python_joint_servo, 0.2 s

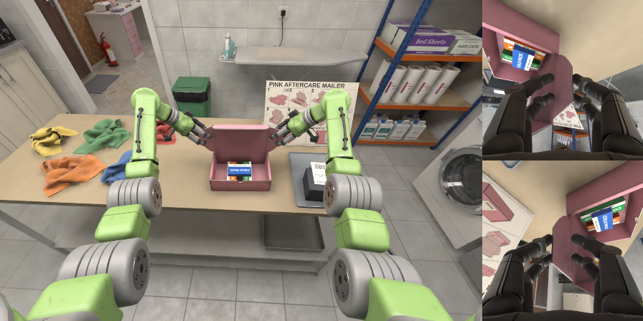R joints 8 44 34 28 72 -108 -119, 751 -139 990, 32 56 -76, -87 49 0, 26, tips 18 -21 147, 18 21 147, -18 22 146, -18 -21 146. L joints 9 50 17 45 75 -115 -114, 751 152 991, 32 -56 -77, 87 49 1, 26, tips 18 21 147, 18 -21 147, -18 -21 147, -18 21 147. Torso joints 666. Base. Head 0 46. Camera 116 1 1514, 69 1 -72, 1 -100 0
right.servo_j([0.141, 0.775, 0.595, 0.483, 1.252, -1.887, -2.082])
right.gripper.move(0.026)
right.move_thumb(0.018, -0.021, 0.147)
right.move_index(0.018, 0.021, 0.147)
right.move_middle(-0.018, 0.022, 0.146)
right.move_ring(-0.018, -0.021, 0.146)
left.servo_j([0.161, 0.867, 0.292, 0.781, 1.313, -2.004, -1.985])
left.gripper.move(0.026)
left.move_thumb(0.018, 0.021, 0.147)
left.move_index(0.018, -0.021, 0.147)
left.move_middle(-0.018, -0.021, 0.147)
left.move_ring(-0.018, 0.021, 0.147)
torso.move(0.666)
base.move(0.000, 0.000, 0.000)
head.move(0.008, 0.807)

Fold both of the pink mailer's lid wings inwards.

right.servo_j([0.138, 0.747, 0.619, 0.498, 1.248, -1.889, -2.061])
right.gripper.move(0.017)
right.move_thumb(0.018, -0.016, 0.147)
right.move_index(0.018, 0.016, 0.147)
right.move_middle(-0.018, 0.018, 0.146)
right.move_ring(-0.018, -0.016, 0.147)
left.servo_j([0.158, 0.838, 0.313, 0.806, 1.310, -2.008, -1.957])
left.gripper.move(0.015)
left.move_thumb(0.018, 0.015, 0.147)
left.move_index(0.018, -0.015, 0.147)
left.move_middle(-0.018, -0.015, 0.147)
left.move_ring(-0.018, 0.015, 0.147)
